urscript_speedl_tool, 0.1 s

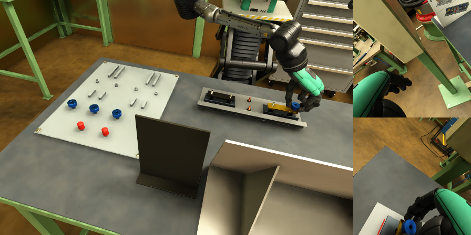R 378 414 507, -1 100 0, 94 1 -34, 17, tips 14 30 124, 24 63 125, 6 62 125, -10 43 56, -22 41 51. L 808 227 629, 0 100 0, 10 0 100, 96, tips 15 12 123, 21 -106 124, 4 -106 125, -13 -107 122, -28 -104 102. Base. Camera 457, 4 69 72, 100 -6 0

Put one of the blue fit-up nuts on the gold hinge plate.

speedl(in_tool([-0.002, -0.003, -0.001, 0.02, 0.02, 1.75]), a=5) # right
rq_move(249) # right
set_thumb([0.000, 0.000, 0.000]) # right
set_index([0.000, 0.000, 0.000]) # right
set_middle([0.000, 0.000, 0.000]) # right
set_ring([0.000, 0.000, 0.000]) # right
set_little([0.000, 0.000, 0.000]) # right
speedl(in_tool([0.000, 0.000, 0.000, 0.00, 0.00, 0.00]), a=5) # left
rq_move(0) # left
set_thumb([0.000, 0.000, 0.000]) # left
set_index([0.000, 0.000, 0.000]) # left
set_middle([0.000, 0.000, 0.000]) # left
set_ring([0.000, 0.000, 0.000]) # left
set_little([0.000, 0.000, 0.000]) # left
set_base([0.000, 0.000, 0.00])
